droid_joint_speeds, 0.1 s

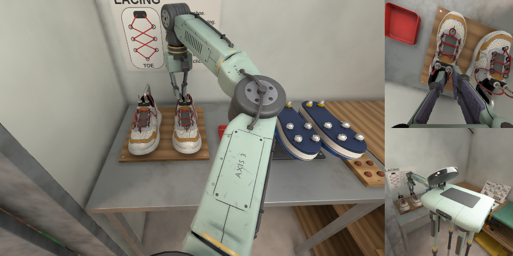R joints 48 109 -81 63 104 -107 15, 812 -152 190, -1 0 -100, -6 100 0, 15. Torso joints 606. Base. Head -17 41. Camera 236 -25 523, 72 -22 -66, -29 -96 0

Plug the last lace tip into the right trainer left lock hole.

[-0.01, 0.00, -0.01, -0.01, 0.00, -0.01, 0.00, 0.83, 0.000, 0.000, 0.000, 0.00, 0.00, 0.00]
